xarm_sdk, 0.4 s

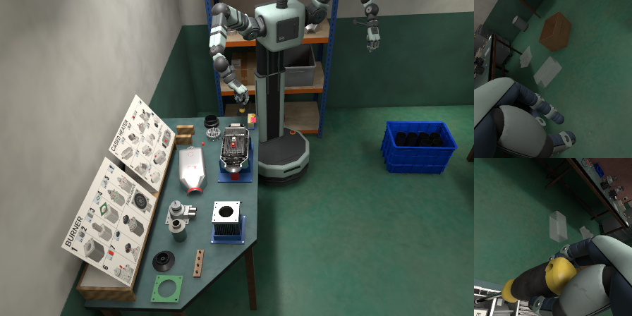R 516 -458 1107, 4 -5 -100, 82 57 0, 22, tips 11 20 104, 20 58 106, 5 52 104, -8 36 47. L 453 330 1151, -1 1 -100, -95 30 1, 5, tips 13 -26 104, 13 -52 106, 5 -36 63, -9 -34 56. Base. Camera 1854 -951 2060, -70 23 -68, 38 92 -7
right.set_servo_cartesian([516.0, -457.5, 1106.7, 179.8, 3.3, 124.5])
right.set_gripper_position(235)
right.move_thumb(11.2, 20.0, 104.0)
right.move_index(19.8, 57.6, 105.5)
right.move_middle(5.2, 52.2, 104.2)
right.move_ring(-8.5, 36.4, 46.8)
left.set_servo_cartesian([453.1, 329.6, 1151.3, 179.4, 0.6, -107.7])
left.set_gripper_position(54)
left.move_thumb(12.9, -26.4, 104.3)
left.move_index(13.1, -51.9, 105.7)
left.move_middle(5.5, -36.4, 62.7)
left.move_ring(-8.5, -34.0, 55.5)
base.move(0.0, 0.0, 0.0)

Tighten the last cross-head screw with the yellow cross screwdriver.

right.set_servo_cartesian([512.4, -460.7, 1103.1, 180.1, 2.8, 70.0])
right.set_gripper_position(75)
right.move_thumb(14.8, 40.7, 98.2)
right.move_index(17.3, 40.2, 99.8)
right.move_middle(6.1, 48.7, 103.0)
right.move_ring(-8.4, 36.4, 46.8)
left.set_servo_cartesian([453.9, 329.6, 1151.1, 179.3, 0.6, -107.7])
left.set_gripper_position(56)
left.move_thumb(12.8, -25.6, 104.9)
left.move_index(12.8, -52.1, 105.4)
left.move_middle(5.4, -36.7, 62.9)
left.move_ring(-8.5, -34.0, 55.6)
base.move(0.1, 0.1, 0.0)
